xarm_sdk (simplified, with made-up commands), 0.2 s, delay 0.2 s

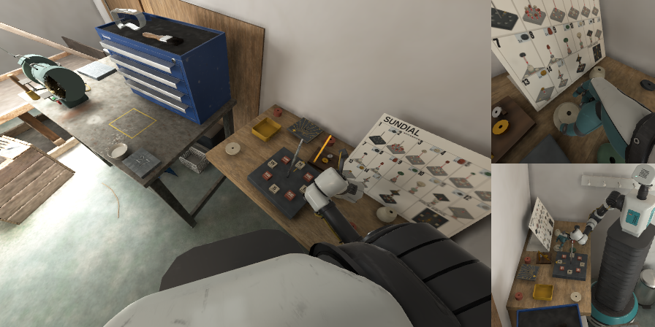R 270 -489 57, 41 -28 -86, -57 -82 0, 44, tips 15 6 125, 15 87 125, 6 43 74, -10 41 66, -22 39 60. Base. Camera 59 -23 679, 55 -14 -82, -25 -97 0
arm.set_servo_cartesian([269.9, -488.5, 56.8, -180.0, -30.2, -34.5])
arm.set_gripper_position(392)
arm.move_thumb(15.1, 6.2, 124.6)
arm.move_index(15.1, 87.3, 125.4)
arm.move_middle(5.9, 43.4, 74.0)
arm.move_ring(-9.7, 40.5, 65.6)
arm.move_little(-21.5, 39.3, 59.5)
base.move(0.0, 0.0, 0.0)

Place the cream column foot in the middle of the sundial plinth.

arm.set_servo_cartesian([271.5, -487.8, 56.5, -180.0, -30.1, -34.4])
arm.move_thumb(15.0, 6.2, 124.6)
arm.move_index(15.0, 87.7, 125.5)
arm.move_middle(5.8, 43.7, 73.6)
arm.move_ring(-9.7, 40.5, 65.7)
arm.move_little(-21.3, 39.4, 59.6)
base.move(0.2, 0.0, 0.0)
